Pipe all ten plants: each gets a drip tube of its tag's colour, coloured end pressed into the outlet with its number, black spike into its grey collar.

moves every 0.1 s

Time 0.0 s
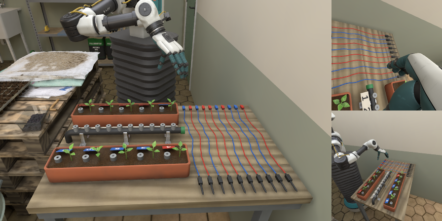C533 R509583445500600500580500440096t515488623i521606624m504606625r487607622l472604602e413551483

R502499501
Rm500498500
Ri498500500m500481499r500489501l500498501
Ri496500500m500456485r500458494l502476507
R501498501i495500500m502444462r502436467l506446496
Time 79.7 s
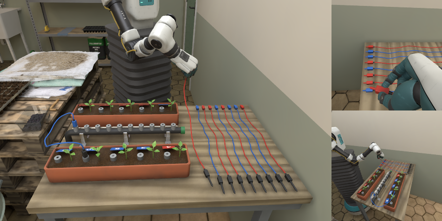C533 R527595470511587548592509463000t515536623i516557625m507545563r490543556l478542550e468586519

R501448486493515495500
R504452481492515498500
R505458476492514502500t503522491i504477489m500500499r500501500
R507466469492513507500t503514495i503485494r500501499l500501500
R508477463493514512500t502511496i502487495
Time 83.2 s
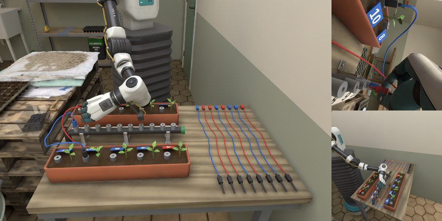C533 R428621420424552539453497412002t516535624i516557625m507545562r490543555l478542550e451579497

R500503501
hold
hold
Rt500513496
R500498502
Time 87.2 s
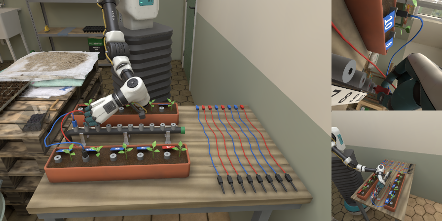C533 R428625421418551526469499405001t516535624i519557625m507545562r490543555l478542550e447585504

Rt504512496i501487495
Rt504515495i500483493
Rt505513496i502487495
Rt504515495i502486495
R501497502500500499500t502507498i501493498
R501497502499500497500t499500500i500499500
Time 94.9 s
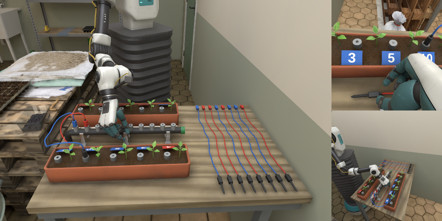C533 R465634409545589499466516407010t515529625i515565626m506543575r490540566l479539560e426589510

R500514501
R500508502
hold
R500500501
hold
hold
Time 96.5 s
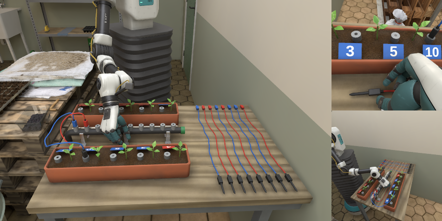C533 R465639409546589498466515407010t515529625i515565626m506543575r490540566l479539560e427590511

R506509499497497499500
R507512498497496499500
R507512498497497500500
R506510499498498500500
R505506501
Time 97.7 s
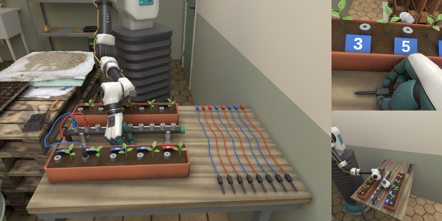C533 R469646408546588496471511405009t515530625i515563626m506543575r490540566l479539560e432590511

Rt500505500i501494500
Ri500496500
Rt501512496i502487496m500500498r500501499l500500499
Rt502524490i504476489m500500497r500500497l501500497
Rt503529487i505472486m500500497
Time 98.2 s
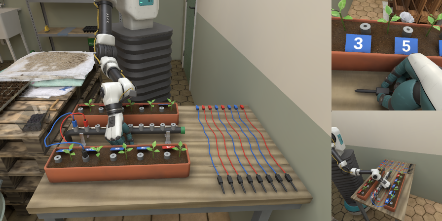C533 R469646408546588497471511405001t515534624i517557626m506543573r490540565l479539559e432590511

Rt502521492i503481491m500500497r500500497
Rt502514495i502487494m500500497r500500497l501500497
R500498501m500500497
R500496501m500500497r500500497
R500491501m500500497r500501497l500500498
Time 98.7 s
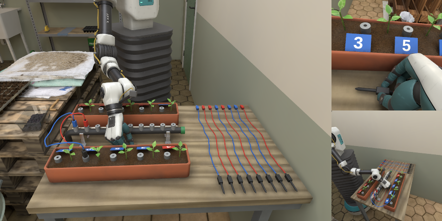C533 R469646408546589497471512405001t516535624i517558625m506544569r490540560l479539555e432590511

R500485501
R500477501t501513496m500500497r500501498l500501498
R501471501
R501465501499499504500m500500497r499501498
R502462501499498508500m500501498l500501499
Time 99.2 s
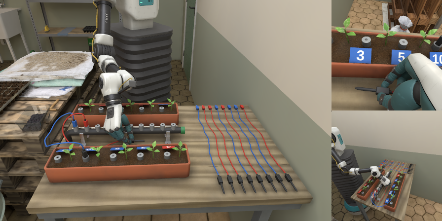C533 R469635408545589496471511405001t516534624i517558625m506544565r490541557l479540552e429590511

R503456501498496514500
R503453501497494519500t501517494i502483494m500501499r500502499l500501499
R504450501496493523500t502521492i503480491l500501499
R504450501496493525500t502524490i503477489
R504456502496494524500t503527488i504474487
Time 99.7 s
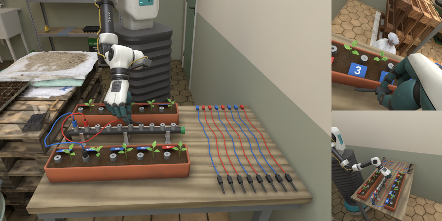C533 R469612408513599493479496402001t516535624i520557625m506545563r490543556l478542551e439588507

R503464503497495520500t503529487i502471485
R502475503498496514500t505531486i504470484
R500484502499497509500t504528488i505473487
R500492502t503520492i503480491m500500499r500501499
Rt501513495i502487495
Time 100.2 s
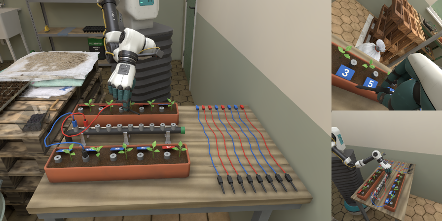C533 R469600408491599490487489401001t516535624i520557625m506545563r490543556l478542551e447586505

Ri499486494
Rt505512496i493486494
Rt507512496i499486494
B500501499
Ri502487495m500500501 B498509491
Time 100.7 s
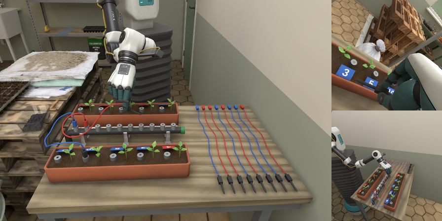C533 R469601408491599490487489401002t516534624i516557625m506545562r490544555l478542551e447586506

B495522477
B493535463
B492543455
B492545454
Rt500514496 B492540458
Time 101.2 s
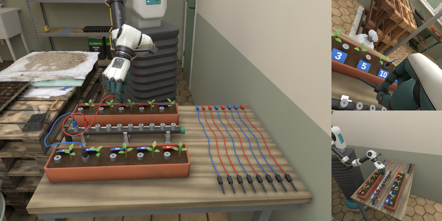C533 R461600423490599491475489404001t517535624i516557625m506545563r490544555l478542551e452586522

B494529469
B497514484
hold
hold
hold
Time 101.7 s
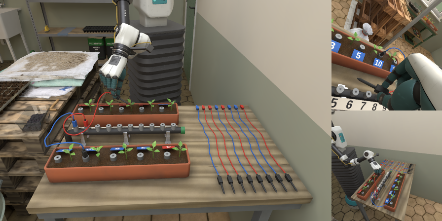C533 R456601428489599492469489405002t516535624i516557625m506545563r490544555l478542551e452586528

hold
hold
hold
hold
hold
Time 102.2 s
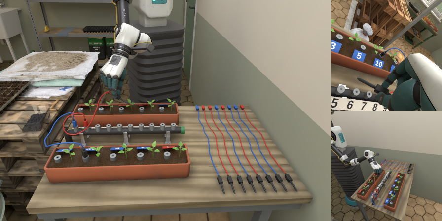C533 R457600429489599492469489405002t516535624i516557625m506545563r490544555l478542551e453586528

hold
hold
hold
R498496504500500503500
R494495507501500506500
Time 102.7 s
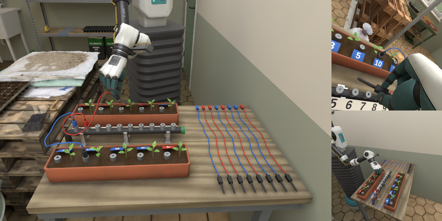C533 R456600429488599492469489405002t516535624i516557625m506545563r490544555l478542551e453586528

R488493512502499511500
R484491517502498516500
R481491523503498521500
R480491527504498523500
R480493529504498524500t500516494i503485494r500500501
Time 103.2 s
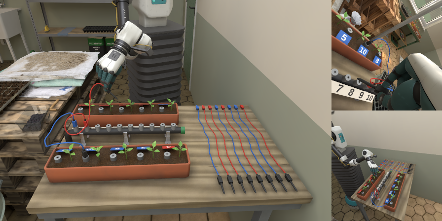C533 R446597438460592496476485404002t516535624i516557625m506545563r490544555l478542551e453589533

R479494530503498525500t500519493i503482493
R481498528503498525500t501522491i503479490
R484504525503497525500t503525489i504475488
R490516519504496525500t505527488i504472486
R495527515504494524500t507523491i499476488
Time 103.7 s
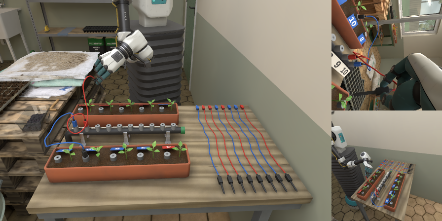C533 R436597451425566497489482402000t510537623i518557625m506545563r490544556l478542551e452595547

R500535510504493521500t510516495i501483493m500501499r499500499
R502536506504493517500t510512496i501487495
R503531503503495511500t509513496
R502522502502497506500
R501512501t502514495m500499501
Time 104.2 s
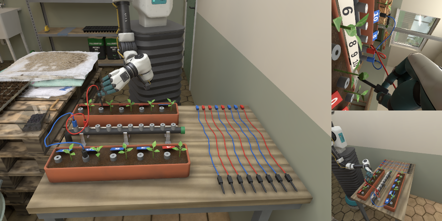C533 R435613453411544492502487401002t518534624i516557625m506546562r489544555l478542551e452598555

R501506501
hold
hold
hold
R500499501502500500500
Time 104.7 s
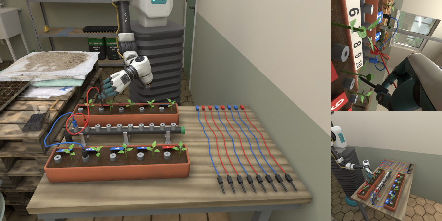C533 R436615453411544492503487401001t517535624i516557625m506545563r489544555l478542551e452598556

R500499500505500501500
R501498499509500502500t500514495
R501498499512500502500
R501498499514500502500
R501498499514500502500
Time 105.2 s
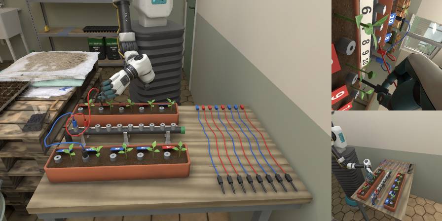C533 R435615453409542500503507400001t516535624i516557625m506545563r489544555l478542551e454597552

R501498500511500501500
R501498501508500501500
hold
hold
hold
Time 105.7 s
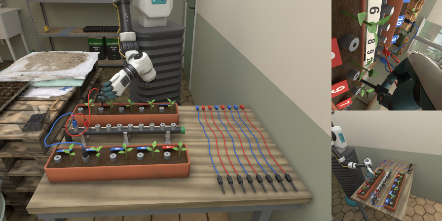C533 R435615453409540504503516401001t516535624i516557625m506545563r489544555l478542551e455596549

R500501501496500501500
R499504501493500503500
R499506501
R500505500
R501503500499500500500
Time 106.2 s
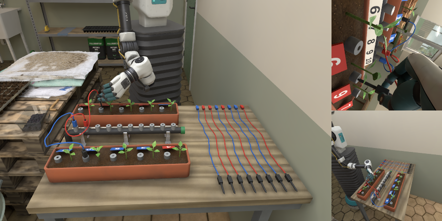C533 R435617453408538501503510401001t515535624i516557625m506545563r489544555l478542551e454596550

Rt502517494i503483493
Rt503520492i504480491
Rt504523491i505477490
Rt505528488i505472486
R500499502t505530486i506470484
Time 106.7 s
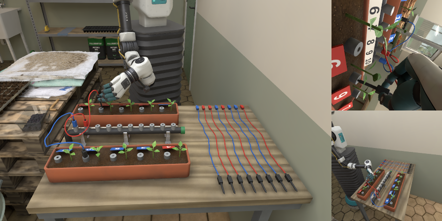C533 R435617452408538501503509400000t514536623i516557625m506545563r489544555l478542551e454596550

R501497501
R501495501
R501492501t504527488i505473486
R501491501t504519493i504480491m500501499
R501492501t503512496i502486495
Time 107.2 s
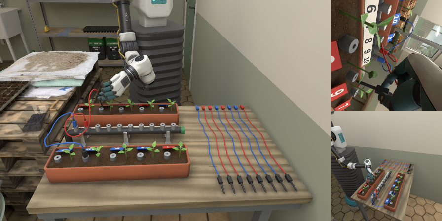C533 R435615453408538501503510400001t515535624i516557625m506545562r489544555l478542551e454596550

hold
hold
Rm500500501
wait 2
R501500501496500503500
R501503502492500506500
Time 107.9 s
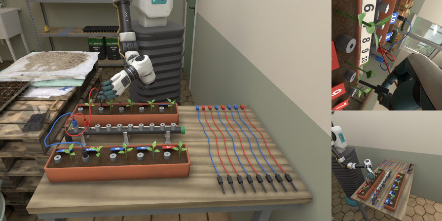C533 R435614453407536500502506400002t515535624i516557625m506546563r489544555l478542551e454596550

R501506502491500507500
R500506502493500507500
R500506502496500504500
R500505501
hold
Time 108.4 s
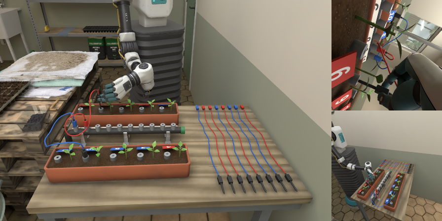C533 R435618453404529497502498400002t515535624i516557625m506546563r489544555l478542551e454597552

R501500501
hold
hold
R500501501500498497500
R500504501500497494500
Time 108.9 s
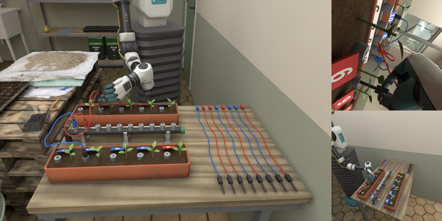C533 R435619453405532496504498400002t515535624i516557625m506546563r489544555l478542551e454597553

R500505502500496493500
R500505501500496493500
R500505502500496493500
R500506502501497492500t503515495i503484494
R500508502501497492500t504518493i503481492
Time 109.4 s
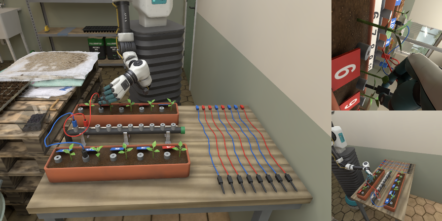C533 R435622453411544490510497401002t514535624i516558625m506546563r489544555l478542551e451598556

R500509502501496493500t505521492i504478490
R500505501501497495500t505524490i505475488
Rt507527488i506472486
Rt507530486i506470484
hold
Rt506523491i505477489
R500501501501500498500t502508497i501492497
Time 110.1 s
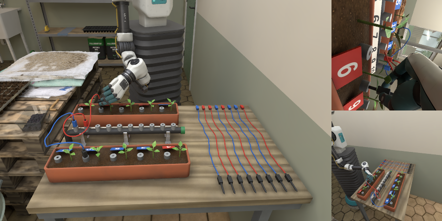C533 R435623453413548487513497401001t513536623i516557625m506546563r489544555l478542551e449598557

R500498501501499495500t500499500i500501500
R498496501502499488500t500497500i500503500
R497495500504498480500
R496494500506496473500
R495493500507495470500
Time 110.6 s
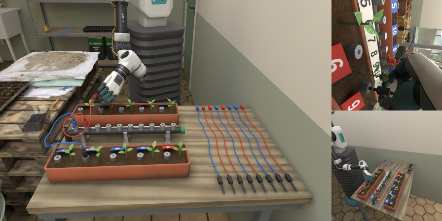C533 R434622453430570488516499401006t513532623i516560625m506546563r489544555l478542551e442598557

R495491500507495468500
R495489500507496468500
R495488500507496468500
R496488500507496469500r500500501
R497489501507496472500i499501500m500500502r500499502l500499501
